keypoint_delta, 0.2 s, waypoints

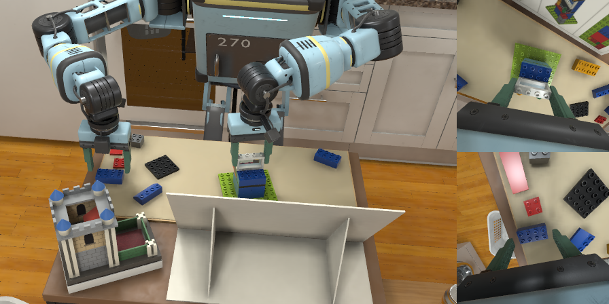R -240 903 976, 0 100 0, 100 0 -3, 77. L 95 847 960, 0 100 -1, -98 0 -18, 64. Base. Camera 956, 3 65 76, 100 -5 0

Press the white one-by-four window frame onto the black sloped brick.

R500514502500500498500500498 L500500500486500498513500502 B500500500
